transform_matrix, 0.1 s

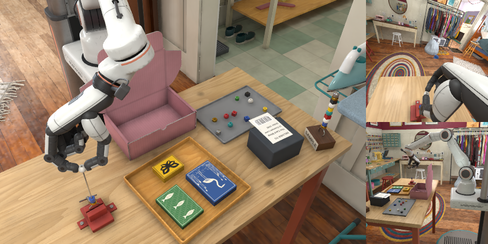R 659 -324 190, 31 -16 -94, -47 -88 0, 2, tips 24 48 154, 26 80 157, 10 63 93, -15 60 83, -31 58 75. Base. Camera 1176 -416 782, -59 42 -68, 58 81 0
matrix: 0.824 -0.475 0.309 0.659 -0.446 -0.880 -0.164 -0.324 0.349 -0.002 -0.937 0.190; gripper: 0.002; thumb: 0.024 0.048 0.154; index: 0.026 0.080 0.157; middle: 0.010 0.063 0.093; ring: -0.015 0.060 0.083; little: -0.031 0.058 0.075
base: 0.000 0.000 0.000

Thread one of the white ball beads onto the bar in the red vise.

matrix: 0.824 -0.475 0.308 0.658 -0.446 -0.880 -0.165 -0.324 0.350 -0.002 -0.937 0.181; gripper: 0.000; thumb: 0.025 0.052 0.153; index: 0.027 0.077 0.155; middle: 0.009 0.063 0.093; little: -0.030 0.058 0.076
